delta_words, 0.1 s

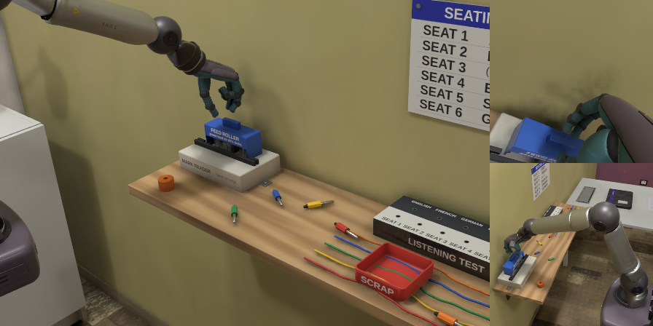R -93 549 1369, 7 100 2, 84 -7 54, 26, tips 15 26 124, 24 67 125, 7 67 125, -10 40 66, -22 39 60. Base. Camera 701, -3 45 89, 100 8 0

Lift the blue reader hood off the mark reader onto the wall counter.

R right 14 down 19 away 2 tipnear 1 ccw 10 tipleft 3 open 1t500500500i500499500m500500500r500500500l500500500 B500500500
